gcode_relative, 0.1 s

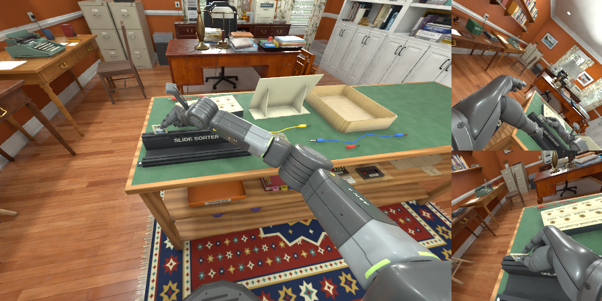R 664 117 110, 10 78 -62, 99 -15 -4, 0, tips 15 38 124, 16 53 125, 6 43 74, -10 40 66, -21 39 59. L 325 371 336, 71 -67 -20, -69 -73 0, 96, tips 15 12 123, 21 -106 124, 4 -106 125, -13 -107 122, -28 -104 102. Base. Head -10 37. Camera 128 -13 481, 69 -14 -71, -18 -98 3

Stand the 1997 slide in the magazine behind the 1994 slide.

T1 G91 G1 X0.4 Y0.6 Z0.7
